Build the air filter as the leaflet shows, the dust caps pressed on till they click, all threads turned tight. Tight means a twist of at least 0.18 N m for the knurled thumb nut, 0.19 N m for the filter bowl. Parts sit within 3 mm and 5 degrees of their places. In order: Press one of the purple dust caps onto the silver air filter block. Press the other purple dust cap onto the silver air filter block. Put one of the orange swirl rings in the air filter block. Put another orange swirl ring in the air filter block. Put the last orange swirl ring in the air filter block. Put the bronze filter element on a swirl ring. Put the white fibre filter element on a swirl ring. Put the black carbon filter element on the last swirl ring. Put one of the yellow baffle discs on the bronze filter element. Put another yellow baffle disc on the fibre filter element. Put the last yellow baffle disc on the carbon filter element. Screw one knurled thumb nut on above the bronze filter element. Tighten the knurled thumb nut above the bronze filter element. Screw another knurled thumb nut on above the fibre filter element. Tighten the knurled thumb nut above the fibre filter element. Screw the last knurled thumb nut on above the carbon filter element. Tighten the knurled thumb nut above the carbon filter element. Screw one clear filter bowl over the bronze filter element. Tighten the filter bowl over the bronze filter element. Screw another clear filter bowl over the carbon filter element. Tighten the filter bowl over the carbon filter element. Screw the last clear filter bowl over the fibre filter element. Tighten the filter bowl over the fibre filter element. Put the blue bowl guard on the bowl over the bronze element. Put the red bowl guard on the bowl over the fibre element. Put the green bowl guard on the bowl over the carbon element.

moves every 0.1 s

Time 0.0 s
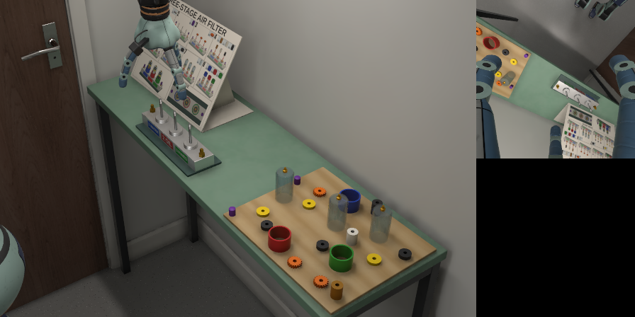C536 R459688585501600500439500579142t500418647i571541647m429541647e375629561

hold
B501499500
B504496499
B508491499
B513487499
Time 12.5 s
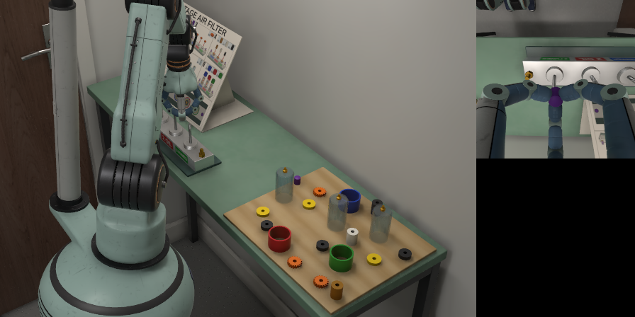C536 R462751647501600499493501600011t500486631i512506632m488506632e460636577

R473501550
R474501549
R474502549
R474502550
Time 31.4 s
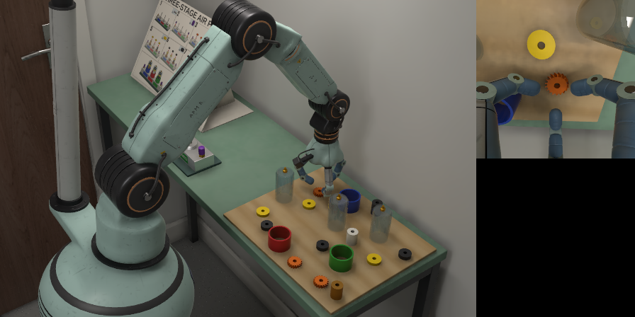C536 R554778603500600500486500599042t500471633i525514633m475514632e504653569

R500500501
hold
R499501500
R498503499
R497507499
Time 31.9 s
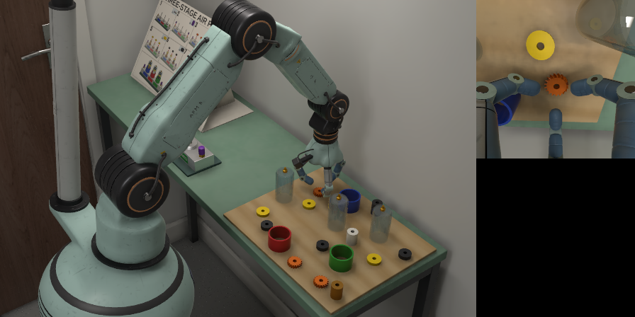C536 R554778603500600500486500599042t500471633i525514633m475514633e504653569

R498512500
R499513500
R499510500
R499505500
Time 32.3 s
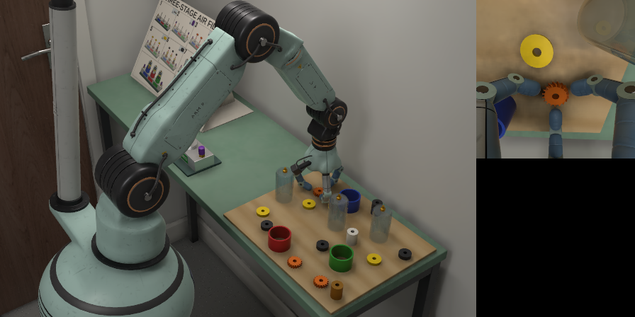C536 R553783602500600500486500599042t500471633i525514633m475514632e505655570

R500502500
hold
hold
hold
Rt500506500i496497500m504498500
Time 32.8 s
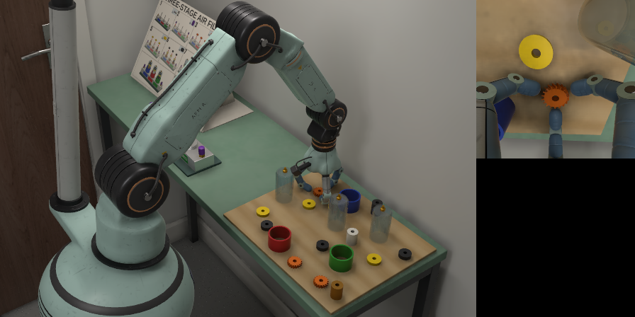C536 R553784602500600500486500599042t500471633i525514633m475514633e506655570

hold
Ri495497500m504497500
Rt500503500i495498500m504497500
Rt500502500i495498500m504497500
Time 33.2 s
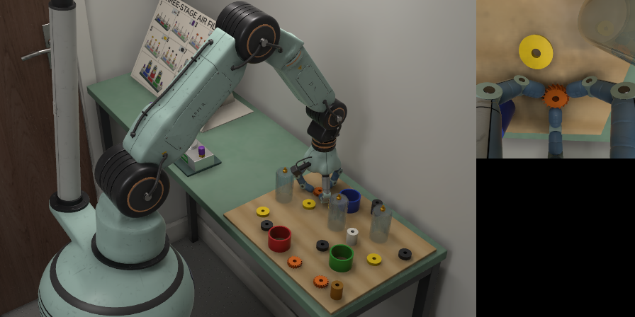C536 R553784602500600500486500599031t500476633i520512633m479512633e506655570

Rt500498500i499500500m501500500
Rt500500499i497498498m503499498
Rt500503498i494497496m506497496
Rt500505497i492496495m508496495
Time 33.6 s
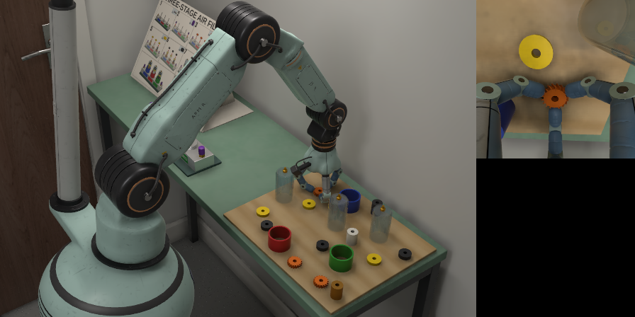C536 R553784602500600500486500599029t500477632i519511632m480511632e506655570

hold
R500496500i493497496m506497497
R500489500
R497478502
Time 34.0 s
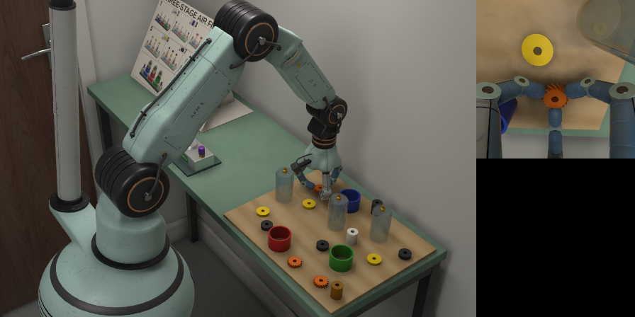C536 R553780603500600500486500599028t500477631i519511632m481511632e505654570

R493466505t500503499
R486460510
R478460516499501500500
R470466521
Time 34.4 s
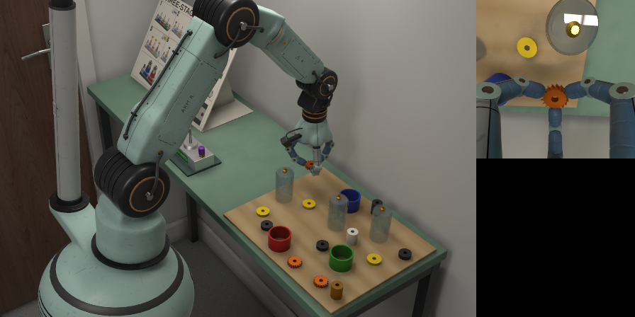C536 R545764608501600500487500599028t500477632i519511632m481510632e495645567

R464472526
R459478529500501501500
R458484531
R457490530
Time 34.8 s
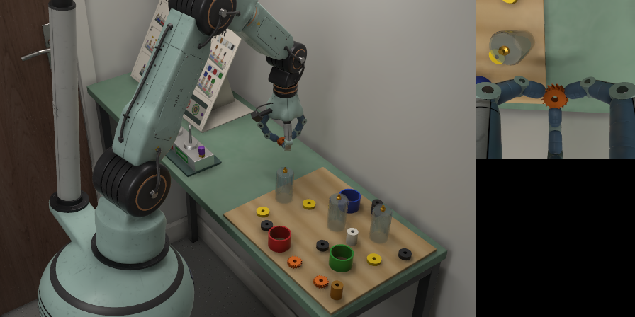C536 R527755621501600500488500599028t500477632i519511632m481510632e484639568

R456493531500501501500
R456496532
R456498532
R456499532500501500500
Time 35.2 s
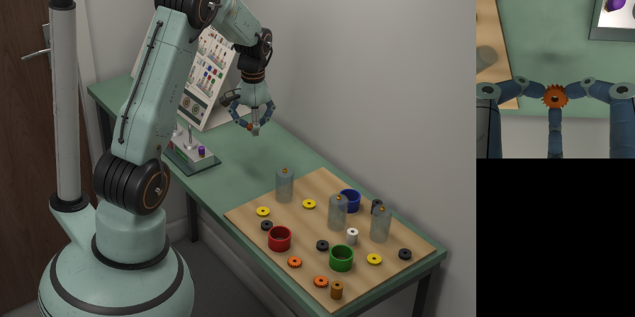C536 R508753634501600499489501599028t500477632i519510632m481510632e477638572

R455500532
R455501532501501501500
R456501532501501501500
R455500533
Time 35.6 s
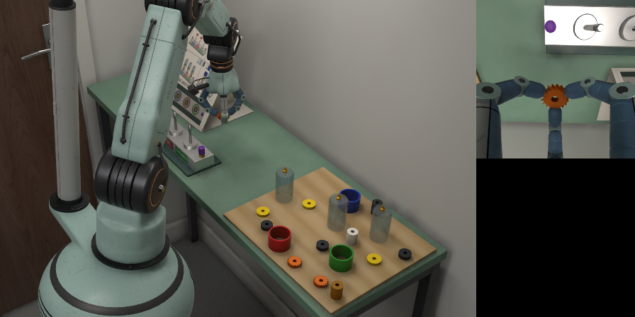C536 R488753649501600499491501600028t500477632i519510632m481510632e470640579

R456500532
R455500532500501500500
R456501532
R455501532501501501500
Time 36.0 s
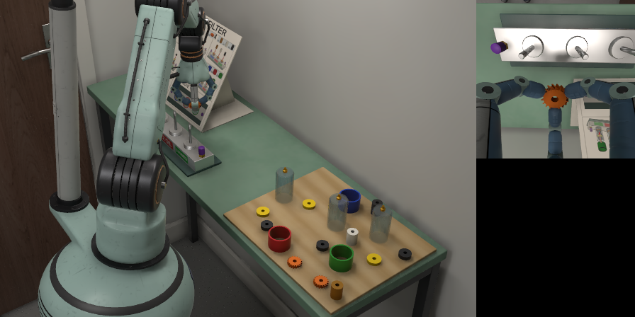C536 R468753663501600499492501600028t500477632i519510632m481510632e463644588

R456501532t500504498i494497497m507498497
R457500531
R459500530
R466500524
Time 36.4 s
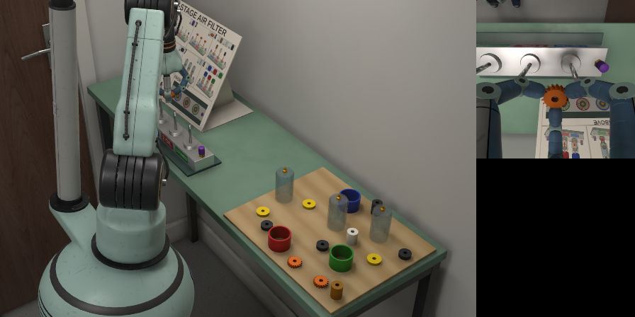C536 R450753676500600499492501600028t500477632i519510632m481511632e455651597

R478501516
R488500509
R495500503500501500500
hold
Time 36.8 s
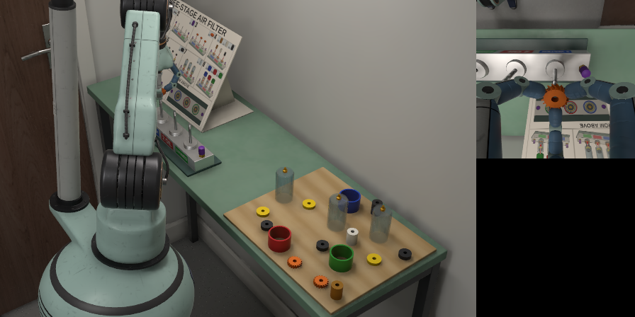C536 R445753679500600500493501600028t500477632i519510632m481511632e452654601

hold
hold
R501503499
R500506499501499500500
R500509499
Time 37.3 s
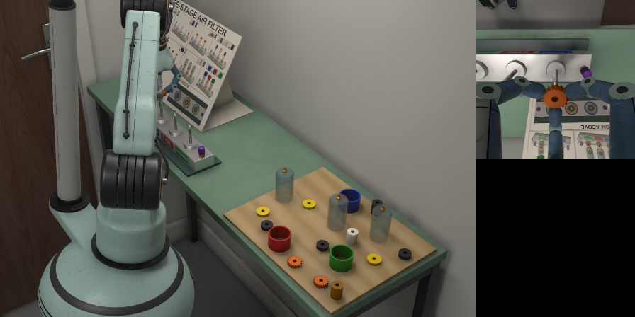C536 R445755679500600500493500600028t500477632i519510632m481511632e452654601

R500511500500500500500
R500510500
R500507500
hold
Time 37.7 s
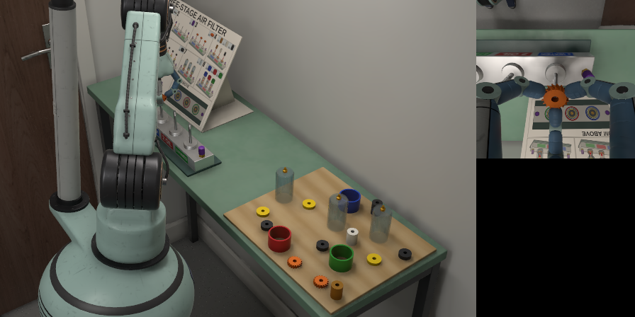C536 R445759679500600500493500600028t500477632i519510632m481511632e452656602

hold
hold
R500504500
R500509500
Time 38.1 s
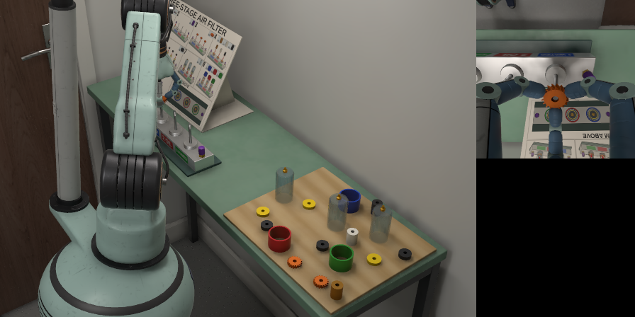C536 R445759679500600500493500600028t500477632i519510632m481511632e452656602

R500516500
R500522500
R500525500
R500523500
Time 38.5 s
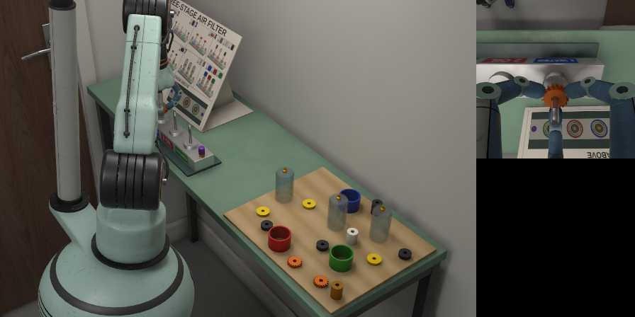C536 R445769679500600500493500600028t500477632i519510632m481511632e452660605

R500517500
R500510500
R500505500
hold
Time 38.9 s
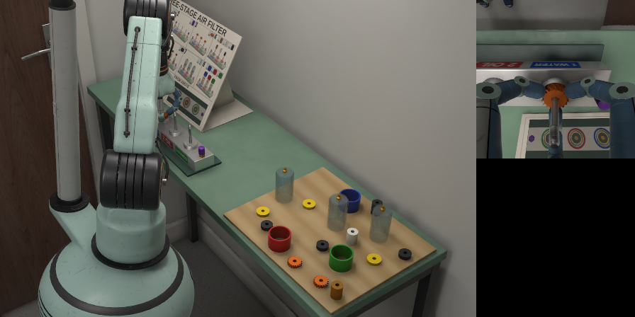C536 R445773679500600500493500600028t500477631i519510632m481511632e452662607

hold
Rt500502499i497499499m503498499
Rt500500501i499500500m501500500
Rt500498500i502501500m498501500
Rt500496500i503502500m496502500
Rt500494500i505503500m495503500
Ri505503500
hold
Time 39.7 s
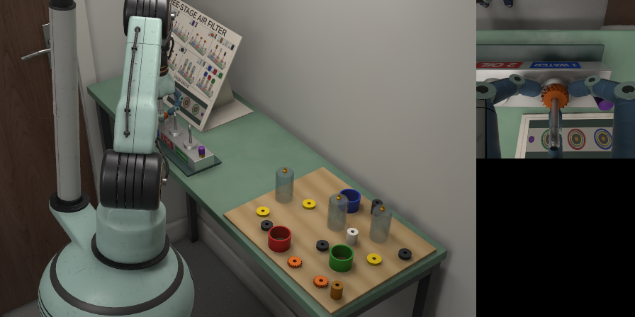C536 R445774679500600500493500600038t500472632i523513632m477513632e452662607

Rt500500501
hold
R500499500
R500495500
R500489500
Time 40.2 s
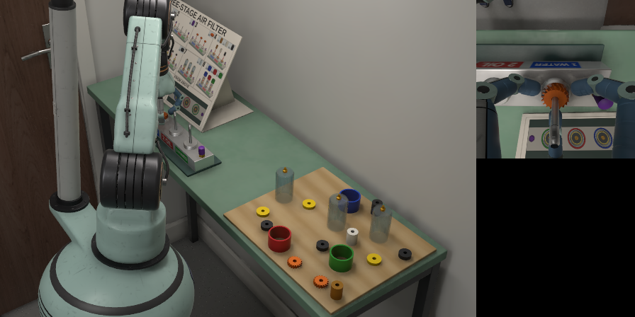C536 R445773679500600500493500600042t500471633i526514632m475514632e452662607

R501477499
R501464499
R505458492
R511460482
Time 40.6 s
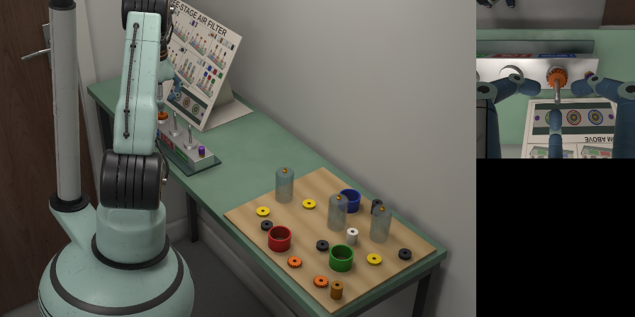C536 R446759677500600500493500600042t500471633i526514632m475514632e452655601

R519468470
R525478461499499500500
R529486455
R529493453
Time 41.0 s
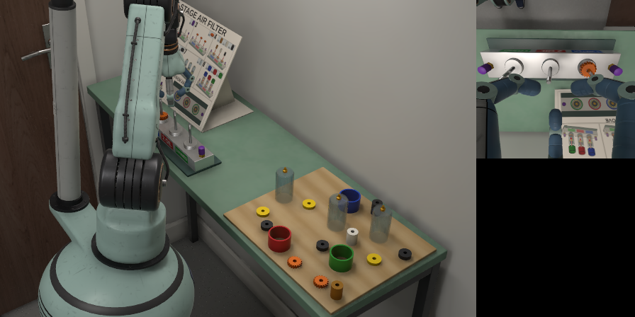C536 R456749662500600500492500600042t500471633i526514632m475514632e457642587

R529498452
R530500452499499500500
R530500453
R530500453
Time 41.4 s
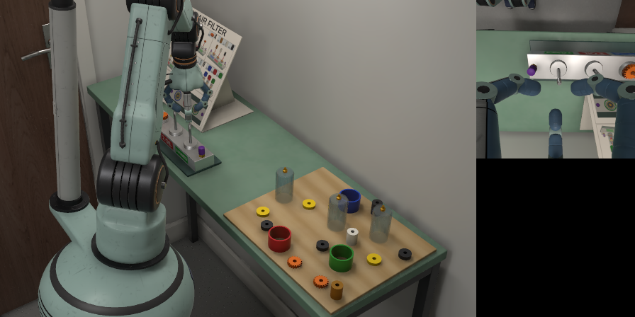C536 R469748641500600500491500600042t500471633i526514632m475514632e462634571

R529500453
R529500453
R530500452499499500500
R530499452
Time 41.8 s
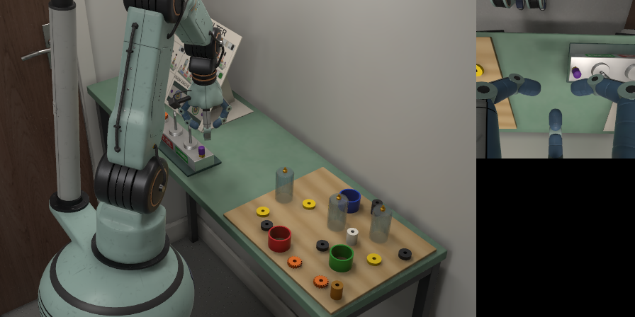C536 R482748620500600500490499600042t500471633i526514632m475514632e464628557

R530499452
R529500454
R529500454499499500500
R530500453
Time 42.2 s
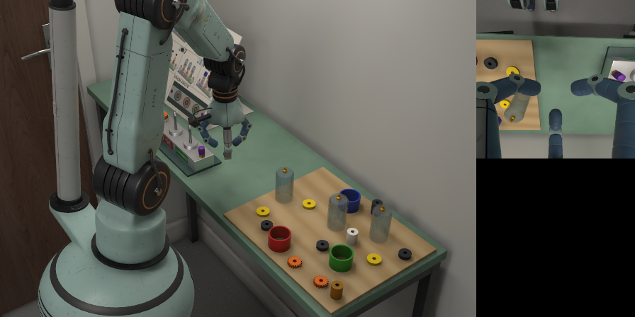C536 R495748600499600500489499599042t500471633i526514632m475514632e462626546

R530500453
R530500453
R530501453500499499500
R530503454
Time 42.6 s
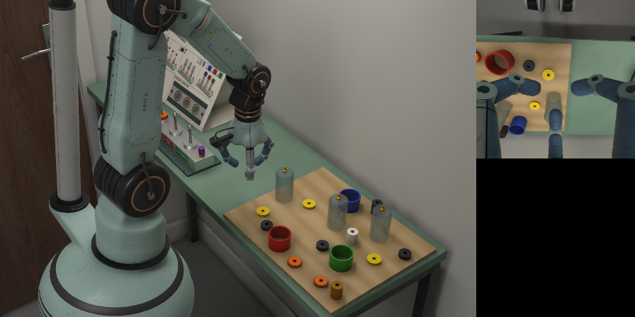C536 R506748582499600501489499599042t500471633i526514632m475514632e460624540

R531506453
R530509455
R529513456
R529517455
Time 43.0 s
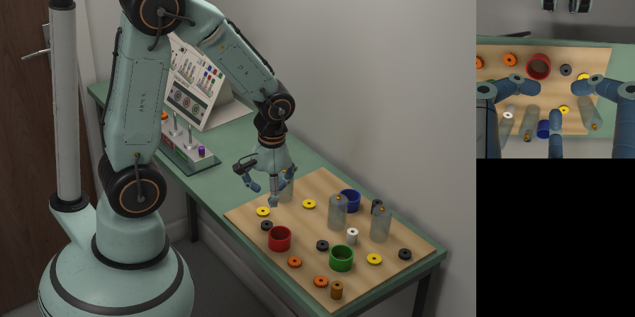C536 R520752559499600501488499599042t500471633i526514632m475514632e465625541

R528524458499499499500
R525532463
R520538470
R515542479
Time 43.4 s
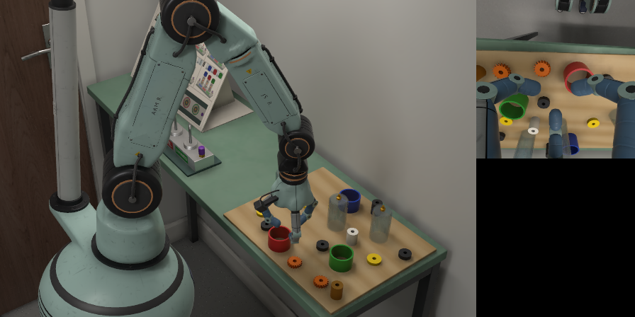C536 R531765543499600501487499599042t500471633i526514632m475514632e482631540

R509538487
R504528494
R501516499
R500507500
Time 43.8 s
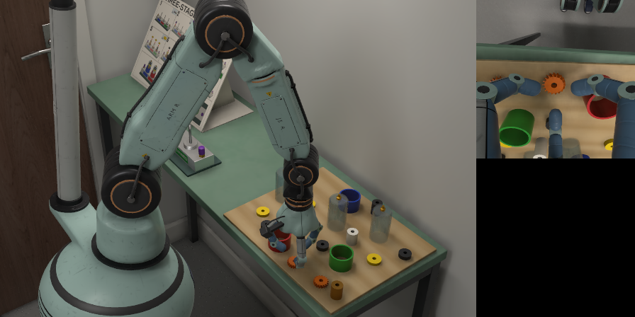C536 R533777539500600500487499599042t500471633i526514632m475514632e495637540

hold
hold
R500503499
R500506498500499500500
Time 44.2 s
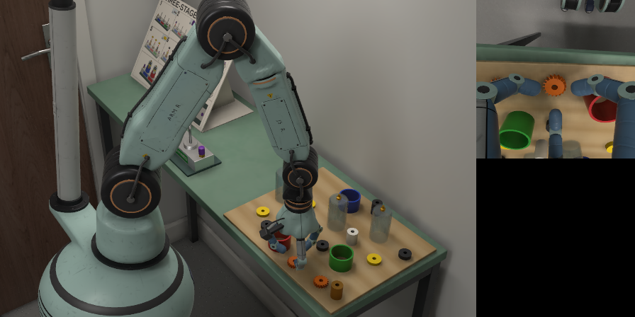C536 R533779539500600500487500599042t500471633i526514632m475514632e495637540

R500510498
R500513498
R500512499
R500508500
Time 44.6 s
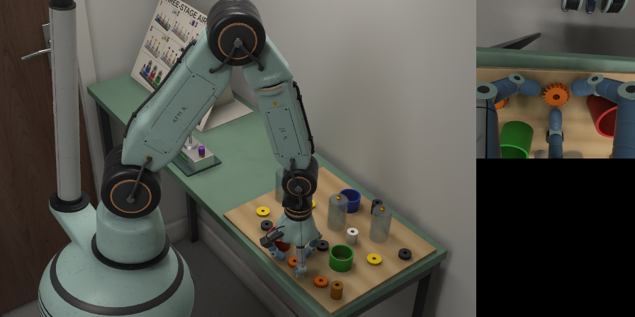C536 R533783538500600500486500599042t500471633i526514632m475514632e500640540

hold
R500501500
hold
R500500500
Rt500506500i496498501m504498501
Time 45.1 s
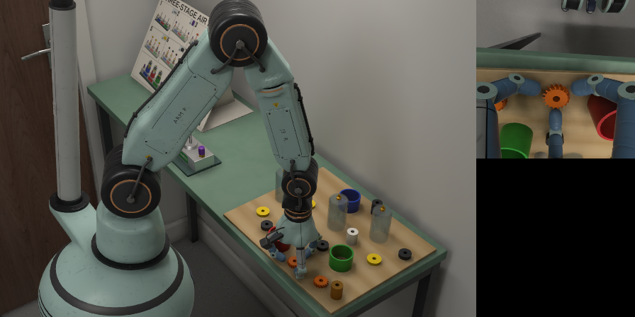C536 R533784538500600500486500599042t500471633i526514632m475514632e501641540

hold
Ri496498500m504498500
Rt500503500i495497500m505497500
Rt500503500i495497500m505497500
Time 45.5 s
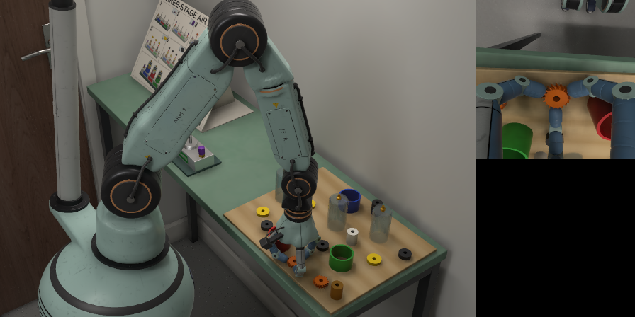C536 R533784538500600500486500599031t500477633i521512633m480512633e501641540

Ri498499500m501500500
Rt500500499i498499498m502499498
Rt500502497i495497496m505497496
R500499500t500503497i492496495m508495495
R500493500
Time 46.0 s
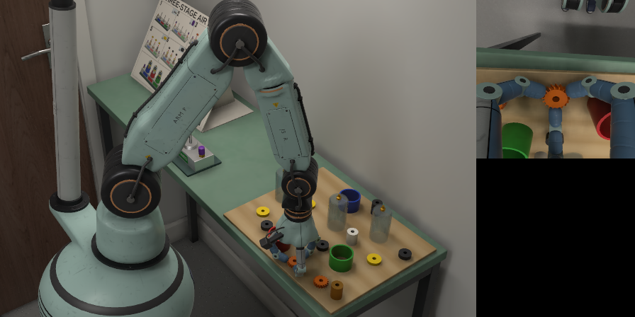C536 R533784538500600500486500599029t500478632i520511632m481511632e500641540

R499485501i493497497
R497472505i494497497
R494460511
R488457520499501500500
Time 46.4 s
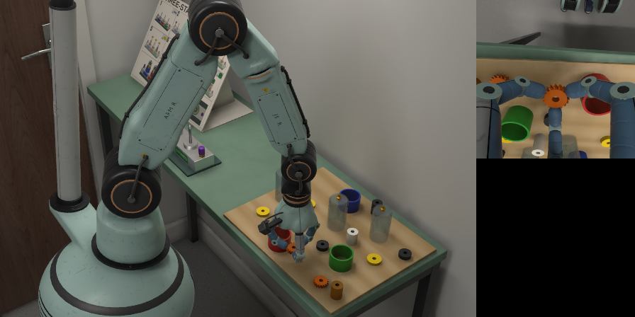C536 R532772541501600500486500599028t500478632i520511632m481510632e489634541

R482460529
R477469536
R475477541
R473483544501501501500
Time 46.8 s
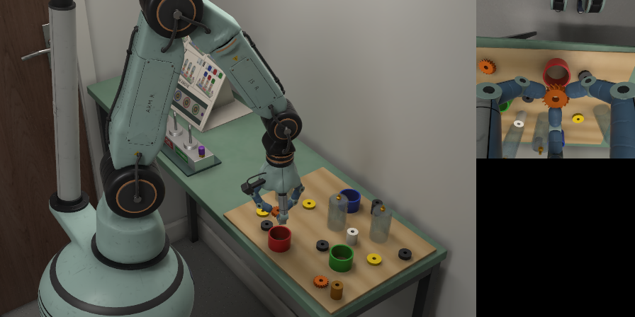C536 R524759553501600499487501599028t500478632i520511632m481510632e470627542

R472488545
R471492547
R470494548501501501500
R471497548
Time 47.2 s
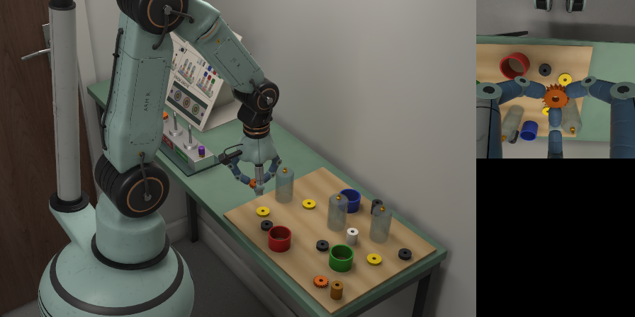C536 R510753575501600499489501599028t500478632i520511632m481510632e463625542

R471499548
R470501548501501501500
R470501548
R470501548
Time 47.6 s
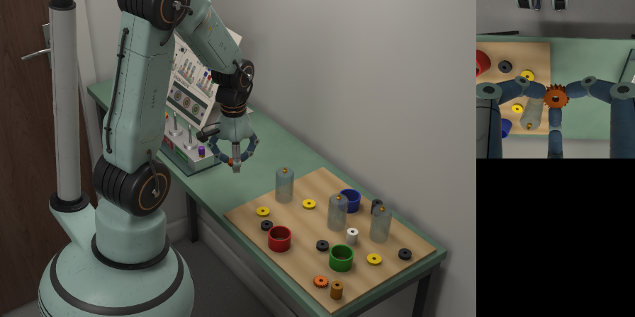C536 R497753596501600499490501600028t500478632i520511632m481510632e464626548

R471501548501501501500
R470501549
R470501549
R470501548
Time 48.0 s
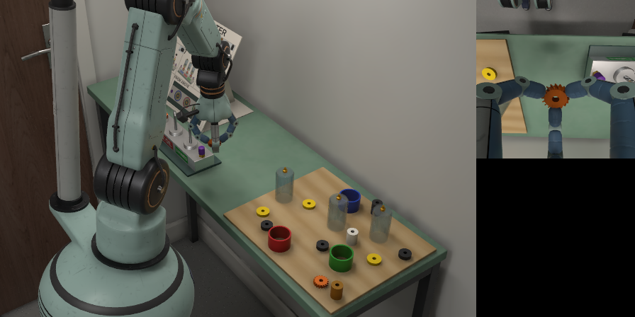C536 R486753614501600499491501600028t500478632i520511632m481510632e465629558

R470502548501501501500
R471502548
R470502549
R470501549
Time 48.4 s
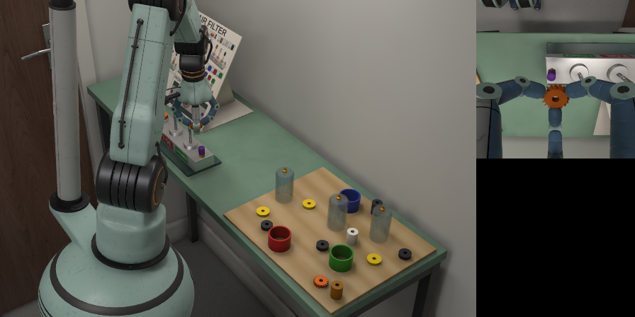C536 R473753635500600499492501600028t500478632i520511632m481510632e463634572

R471501548501501500500
R472501546
R474502542
R480501531
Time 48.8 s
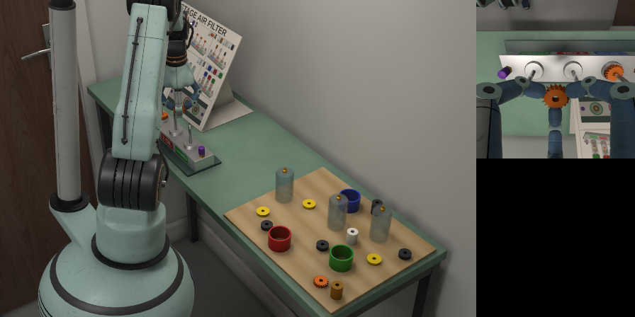C536 R459753657501600500493501600028t500478632i520511632m481510632e459641585

R488501519
R495500508
hold
hold
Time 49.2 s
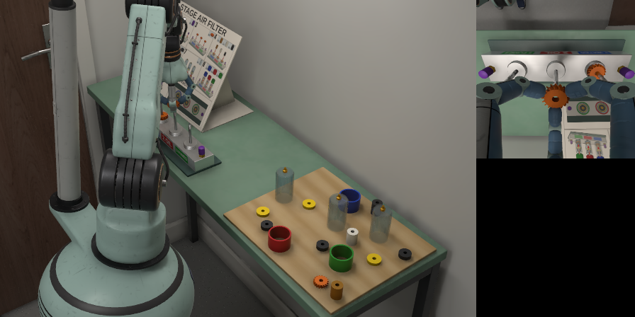C536 R456753662500600500493500600028t500478632i520511632m481510632e457644589

R501504501i494496497m506497497
R501507501
R501509501
R500510500500500501500
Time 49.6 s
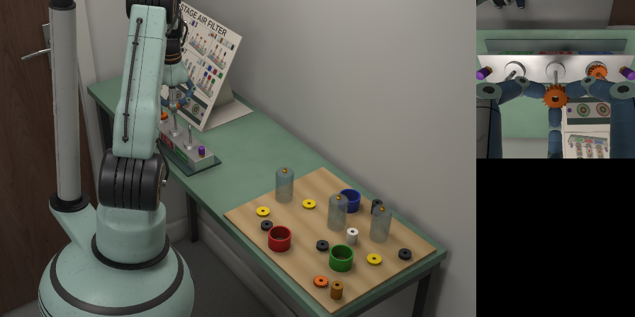C536 R456755662500600500493500600028t500477632i520510632m481510632e458645590

R500509500
R500507500
R500504500
hold
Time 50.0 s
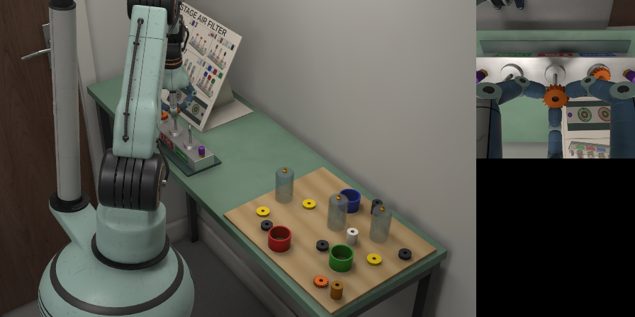C536 R456759662499600500493500600028t500477632i520510632m481510632e458646591

hold
hold
R500504500
R500509500
R500516500
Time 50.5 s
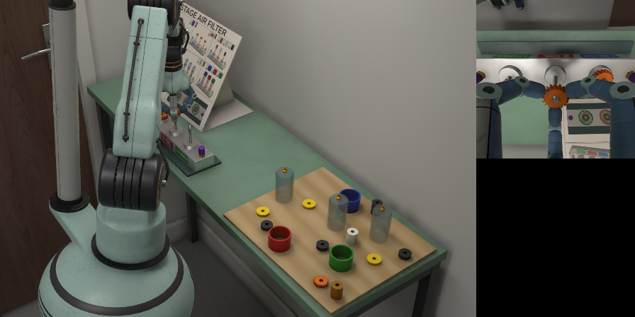C536 R456761662499600500493500600028t500477632i520510632m481510632e458647592

R500522500
R500525500
R500522501
R500517500
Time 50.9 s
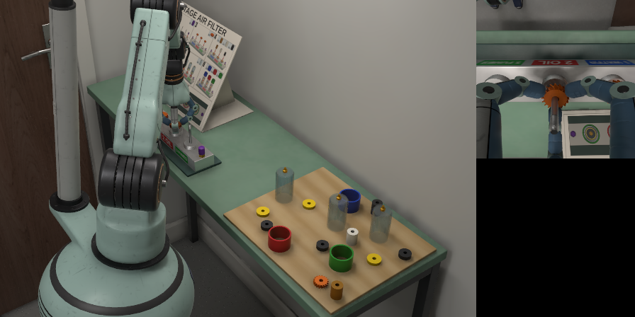C536 R456772662499600500493500600028t500477632i520510632m481510632e458651597

R500510500
R500505500
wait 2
Rt500502499i497498498m503498498
Rt500499500i499500500m501500500
Rt500498500i502501500m498501500
Rt500496500i503502500m496502500
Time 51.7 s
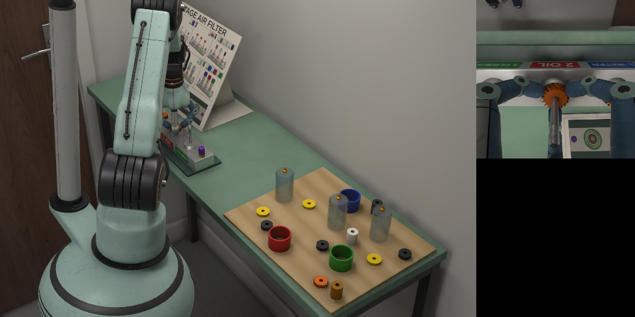C536 R456773663499600500493500600031t500476632i521510632m480511632e458652598

Rt500494501i505503500m495503500
Rt500496500i504503500m495503500
Rt500498500m497502500
hold
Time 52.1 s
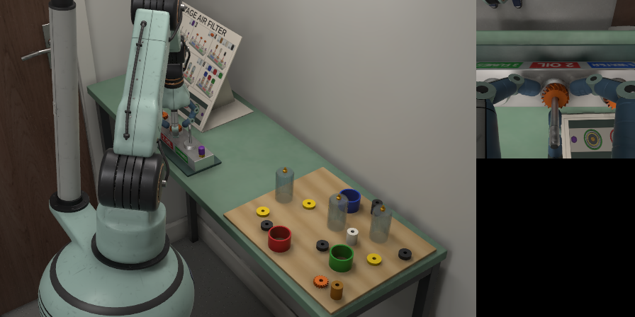C536 R456773662499600500493500600042t500471632i525514632m475514632e458652598

hold
R500499500
R500496500
R500490500i499501500
R500479500499501500500
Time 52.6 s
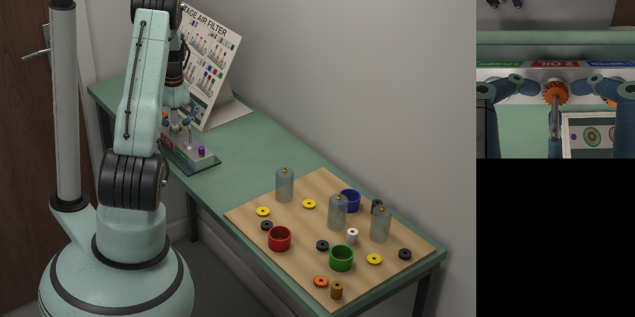C536 R456771662499600500493500600042t500471632i526514632m475514632e458651597

R500466499
R504460494500501500500
R510462485500502500500
R517468475500502500500
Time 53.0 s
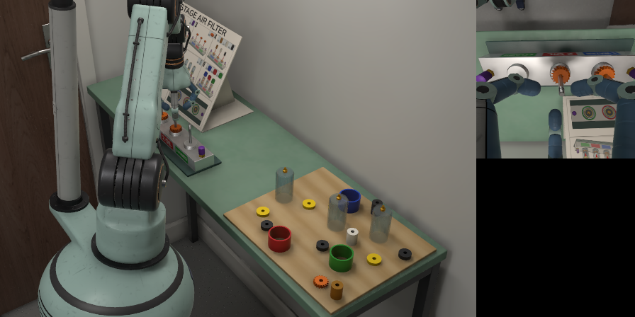C536 R458756659500600500495500600042t500471632i525515632m475514632e459643588

R522477465500502500500
R526485459499502500500
R528492456499503500500
R529497456499503500500
